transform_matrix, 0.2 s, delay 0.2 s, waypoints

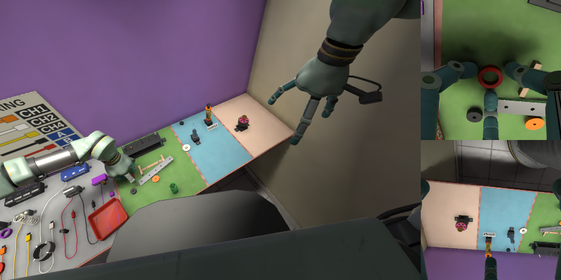R 356 -278 375, 0 0 -100, 0 100 0, 142, tips 0 -82 147, 71 41 147, -71 41 147. L 432 300 18, 0 0 -100, 93 -37 0, 37, tips 0 27 147, 23 -13 147, -23 -14 147. Base. Camera 99 -10 667, 59 -9 -80, -14 -99 0
right matrix: -1.000 -0.001 -0.002 0.356 -0.001 1.000 0.001 -0.278 0.002 0.001 -1.000 0.375; gripper: 0.142; thumb: 0.000 -0.082 0.147; index: 0.071 0.041 0.147; middle: -0.071 0.041 0.147
left matrix: 0.369 0.929 0.001 0.432 0.929 -0.369 -0.002 0.300 -0.002 0.002 -1.000 0.018; gripper: 0.037; thumb: 0.000 0.027 0.147; index: 0.023 -0.013 0.147; middle: -0.023 -0.014 0.147
base: 0.000 0.000 0.000

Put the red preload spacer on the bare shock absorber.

right matrix: -1.000 -0.001 0.000 0.356 -0.001 1.000 0.002 -0.279 0.000 0.002 -1.000 0.375
left matrix: 0.373 0.928 -0.003 0.432 0.928 -0.373 -0.002 0.300 -0.003 -0.002 -1.000 0.014; gripper: 0.038; index: 0.023 -0.014 0.147; middle: -0.024 -0.014 0.147
